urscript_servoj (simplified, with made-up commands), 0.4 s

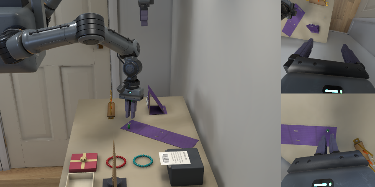R joints 110 23 -129 98 -68 15 93, 484 -203 62, -7 -17 -98, -92 38 0, 14. L joints 142 -5 -142 62 -73 70 142, 561 83 404, 0 0 -100, 0 100 0, 94. Torso joints 558. Base. Camera 453 -1582 798, 5 91 -42, 100 -6 -1
right: servoj([1.9225, 0.3929, -2.2554, 1.7057, -1.1845, 0.2651, 1.6200])
right: rq_move(218)
left: servoj([2.4715, -0.0872, -2.4718, 1.0816, -1.2777, 1.2169, 2.4774])
left: rq_move(0)
set_torso([0.558])
set_base([0.000, 0.000, 0.0000])

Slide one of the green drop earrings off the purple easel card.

right: servoj([1.8786, 0.3941, -2.2687, 1.6937, -1.1595, 0.2257, 1.6093])
